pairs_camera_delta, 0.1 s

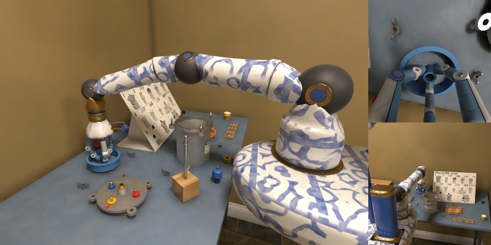R -297 128 779, -1 93 37, -48 32 -82, 20, tips 0 -18 146, 15 9 146, -16 9 146. Base. Camera 453, 0 -93 -38

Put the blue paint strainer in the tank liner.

position x=+21 y=-40 z=-14 grip=-15 thumb thumb_x=+0 thumb_y=+11 thumb_z=-5 index index_x=-15 index_y=-9 index_z=-8 middle middle_x=+13 middle_y=-7 middle_z=-7 | base forward=+0 left=+0 turn_left=+0.0
